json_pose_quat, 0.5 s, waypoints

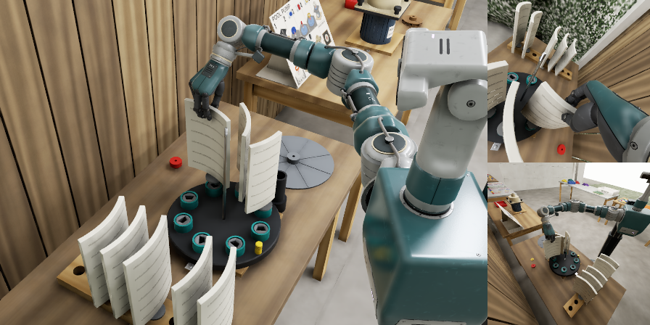R 428 -567 1025, 0 1 -100, 63 78 1, 6, tips 15 36 124, 23 57 126, 7 58 125, -10 42 56, -22 42 51. Base. Camera 337 551 1801, -1 -76 -64, -100 -3 4
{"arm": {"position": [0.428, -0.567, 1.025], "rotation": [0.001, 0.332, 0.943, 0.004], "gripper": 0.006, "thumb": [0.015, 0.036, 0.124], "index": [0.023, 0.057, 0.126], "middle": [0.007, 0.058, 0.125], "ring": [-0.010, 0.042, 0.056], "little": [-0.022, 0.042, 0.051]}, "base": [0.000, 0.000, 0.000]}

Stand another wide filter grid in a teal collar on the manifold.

{"arm": {"position": [0.427, -0.568, 1.022], "rotation": [0.001, 0.336, 0.942, 0.002], "gripper": 0.000, "thumb": [0.024, 0.085, 0.090], "index": [0.018, 0.028, 0.110], "middle": [0.005, 0.031, 0.108], "ring": [-0.011, 0.042, 0.056]}}
